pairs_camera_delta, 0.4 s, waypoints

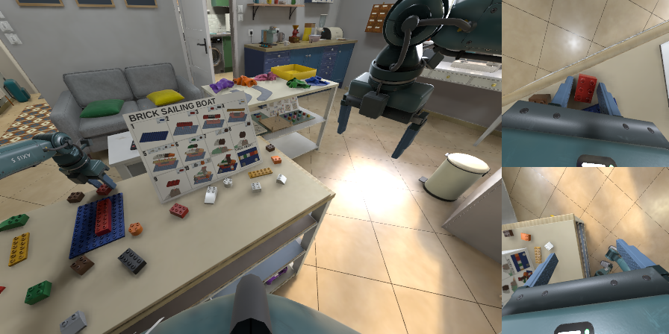R 252 -62 389, 17 66 73, 60 52 -61, 110. L -526 65 651, 2 61 79, 100 4 -6, 45. Base. Head 0 40. Camera 504, 0 -76 -64

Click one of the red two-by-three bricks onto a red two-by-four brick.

L: position x=-1 y=+0 z=+0 grip=-41 | base forward=+0 left=+0 turn_left=+0.0 | head pan=-0.1 tilt=+0.1
